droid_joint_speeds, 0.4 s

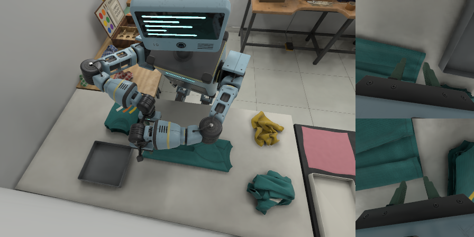R joints 133 26 -104 120 -85 77 78, 399 -73 874, 1 0 -100, 25 -97 0, 44. L joints 118 5 -88 72 87 -90 -97, 551 -27 872, 1 -1 -100, 26 -97 1, 44. Torso joints 358. Base. Camera 760 292 1741, -45 -25 -86, -43 90 -3

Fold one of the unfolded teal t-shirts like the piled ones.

[-0.16, -0.04, -0.11, -0.02, -0.21, -0.09, 0.05, 0.60, -0.14, 0.00, -0.06, 0.04, -0.11, 0.11, 0.04, 0.59, 0.000, 0.000, 0.000, 0.000]
